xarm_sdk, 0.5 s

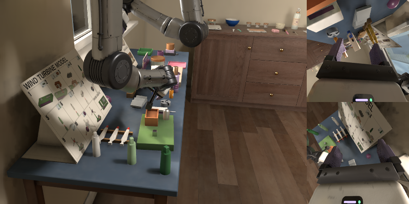R 281 -133 333, 13 75 -65, 99 -17 0, 94. L 81 -142 113, 54 -59 -60, 81 16 57, 72. Base. Camera -333 881 581, 33 -84 -43, -92 -38 3
right.set_servo_cartesian([281.1, -133.3, 333.3, -179.6, -49.5, 79.8])
right.set_gripper_position(850)
left.set_servo_cartesian([80.7, -141.6, 113.2, 136.9, 34.2, 73.4])
left.set_gripper_position(648)
base.move(0.0, 0.0, 0.0)

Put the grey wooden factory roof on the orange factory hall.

right.set_servo_cartesian([281.3, -133.4, 333.3, -179.6, -49.5, 79.8])
left.set_servo_cartesian([95.3, -151.7, 111.4, 123.7, 21.5, 52.2])
base.move(0.0, -0.2, 0.0)
